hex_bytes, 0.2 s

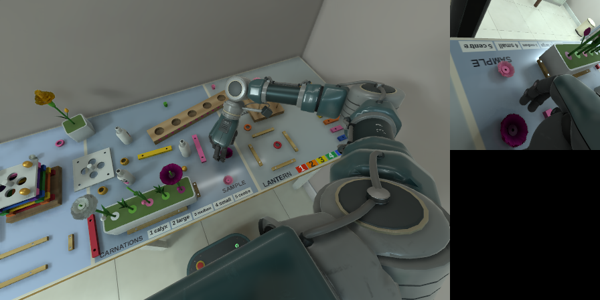R 4 582 329, 0 100 0, -49 0 -87, 63, tips 15 7 125, 24 85 126, 6 83 126, -10 40 66, -21 39 60. Base. Head -26 60. Camera 617, 0 87 49, 100 0 0

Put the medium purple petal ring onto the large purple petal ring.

7F97FE8698008008006A980080E8008007DB8008007D5800800800800800800800800800800800800
